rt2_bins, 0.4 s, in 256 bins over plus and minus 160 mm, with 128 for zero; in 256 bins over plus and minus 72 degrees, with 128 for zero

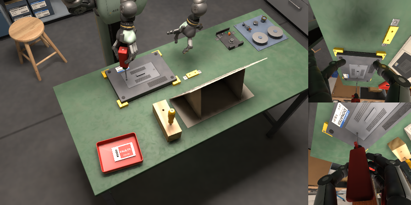R 444 -141 210, 33 -32 -89, 73 68 3, 37, tips 0 -28 144, 23 23 146, 0 27 147, -23 21 146. L 437 186 135, 0 -34 -94, 100 2 -1, 66, tips 0 42 141, 23 -103 129, 0 -41 143, -23 -103 129. Base. Camera 1280 -410 1183, -47 25 -85, 45 89 1

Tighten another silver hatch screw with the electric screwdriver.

0 128 128 120 128 128 128 210 128 128 128 128 128 128 128 128 128 128 128 128 128 128 128 128 128 128 122 128 128 128 128 128 128 128 128 128 128 128 128 128 128 128
